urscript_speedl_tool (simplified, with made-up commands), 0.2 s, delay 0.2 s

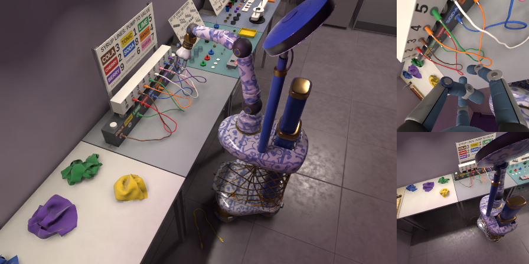R -136 1030 1427, -39 89 -22, 92 38 -10, 26, tips 0 28 102, 15 9 147, -15 9 147. Base. Camera 2169, -1 74 67, 100 1 0

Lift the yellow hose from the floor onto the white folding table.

speedl(in_tool([-0.321, 0.044, 0.081, -0.34, -0.09, -1.09]), a=5)
rq_move(208)
set_thumb([0.000, 0.000, 0.000])
set_index([0.000, 0.000, 0.000])
set_middle([0.000, 0.000, 0.000])
set_base([0.000, 0.000, 0.00])
